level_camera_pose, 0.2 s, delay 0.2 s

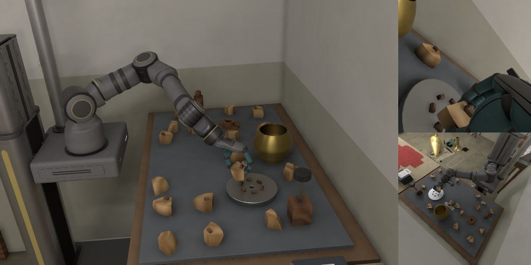R 87 612 934, 17 98 -11, 91 -20 -37, 30, tips 12 15 105, 18 58 105, 3 58 105. Base. Camera 694, -2 46 89, 100 5 0
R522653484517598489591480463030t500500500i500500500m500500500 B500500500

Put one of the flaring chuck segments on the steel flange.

R522657484517598489590480462015t501512498i500492498m500496499
